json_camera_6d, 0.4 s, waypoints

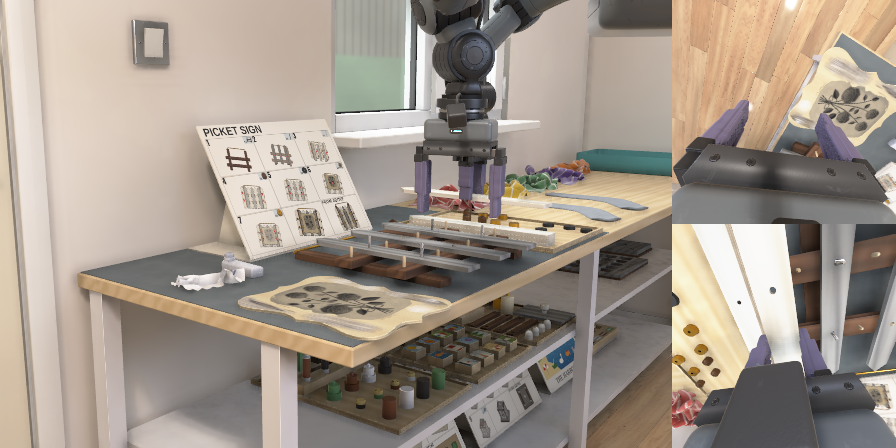R 299 -68 1647, 0 98 19, -63 15 -77, 42. L 175 -26 1066, 0 98 19, -91 -8 40, 94. Base. Camera 354, 0 -98 -19
{"right": {"position": [0.299, -0.068, 1.647], "rotation": [0.779, 0.122, -0.615, -0.627, 0.146, -0.766], "gripper": 0.042}, "left": {"position": [0.175, -0.026, 1.066], "rotation": [-0.407, 0.169, -0.897, -0.913, -0.076, 0.400], "gripper": 0.094}, "base": [0.000, 0.000, 0.000]}

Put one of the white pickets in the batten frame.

{"right": {"position": [0.284, -0.033, 1.620], "rotation": [0.774, 0.124, -0.621, -0.633, 0.143, -0.761], "gripper": 0.030}, "left": {"position": [0.175, -0.026, 1.066], "rotation": [-0.407, 0.170, -0.897, -0.913, -0.076, 0.400], "gripper": 0.094}, "base": [0.000, 0.000, 0.000]}
